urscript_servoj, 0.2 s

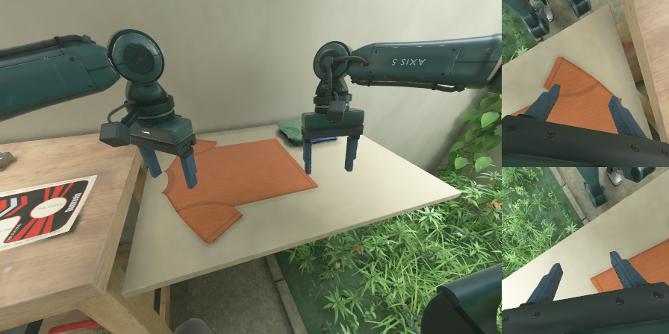R joints 131 50 -124 99 -58 98 -121, 406 -280 138, -25 -4 -97, 29 95 -11, 78. L joints 106 22 -86 92 105 -99 35, 444 51 151, 0 0 -100, 60 80 0, 80. Torso joints 266. Base. Head -15 36. Camera 114 -22 390, 78 -21 -59, -26 -97 0
servoj([2.2825, 0.8658, -2.1564, 1.7258, -1.0037, 1.7184, -2.1182]) # right
rq_move(74) # right
servoj([1.8539, 0.3818, -1.5014, 1.6036, 1.8402, -1.7308, 0.6043]) # left
rq_move(70) # left
set_torso([0.266])
set_base([0.000, 0.000, 0.0000])
set_head([-0.2604, 0.6268])

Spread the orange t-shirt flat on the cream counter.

servoj([2.2744, 0.8763, -2.1835, 1.7186, -1.0269, 1.6531, -1.9901]) # right
rq_move(83) # right
servoj([1.8253, 0.3707, -1.4999, 1.6369, 1.8188, -1.7124, 0.5218]) # left
rq_move(77) # left
set_base([0.000, 0.000, 0.0002])
